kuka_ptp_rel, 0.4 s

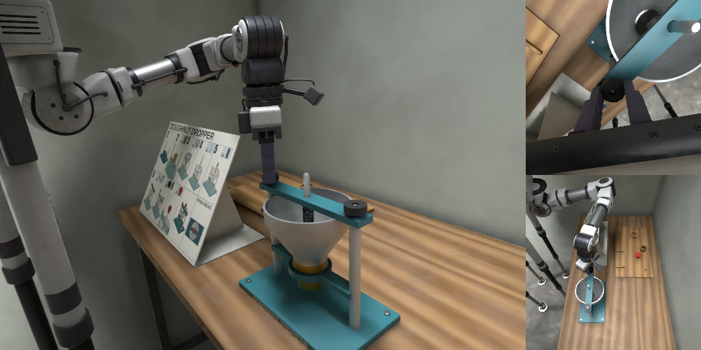R joints 5 102 84 118 76 90 -73, 418 -382 220, -1 1 -100, -76 -65 0, 29. Torso joints 659. Base. Camera -12 -739 399, 72 62 -31, 63 -77 -8

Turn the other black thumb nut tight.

PTP_REL {A1 0.15, A2 -3.04, A3 -2.07, A4 0.35, A5 1.89, A6 2.84, A7 44.00}
GRIP(0.0)
SET_torso({t1 -1.2})
